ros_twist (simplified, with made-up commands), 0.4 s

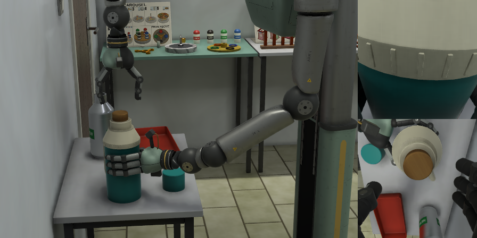R 573 -1 323, 2 4 -100, 100 -5 1, 90, tips 0 -54 145, 23 53 147, 0 53 147, -23 53 147. L 583 3 127, 81 -58 -9, -59 -81 0, 95, tips 0 58 145, 23 -54 147, 0 -55 147, -23 -55 147. Base. Camera 838 1660 801, -25 -92 -31, -96 26 -2

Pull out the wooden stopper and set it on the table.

right_twist: {linear: {x: 0.011, y: 0.026, z: 0.000}, angular: {x: -0.09, y: 0.03, z: 0.05}}
right_gripper: {position: 0.090}
right_thumb: {thumb_x: 0.000, thumb_y: 0.000, thumb_z: 0.000}
right_index: {index_x: 0.000, index_y: 0.000, index_z: 0.000}
right_middle: {middle_x: 0.000, middle_y: 0.000, middle_z: 0.000}
right_ring: {ring_x: 0.000, ring_y: 0.000, ring_z: 0.000}
left_twist: {linear: {x: -0.001, y: 0.000, z: 0.000}, angular: {x: 0.00, y: 0.00, z: 0.00}}
left_gripper: {position: 0.080}
left_thumb: {thumb_x: 0.000, thumb_y: 0.000, thumb_z: 0.000}
left_index: {index_x: 0.000, index_y: 0.000, index_z: 0.000}
left_middle: {middle_x: 0.000, middle_y: 0.000, middle_z: 0.000}
left_ring: {ring_x: 0.000, ring_y: 0.000, ring_z: 0.000}
cmd_vel: {linear: {x: 0.000, y: 0.000}, angular: {z: 0.000}}
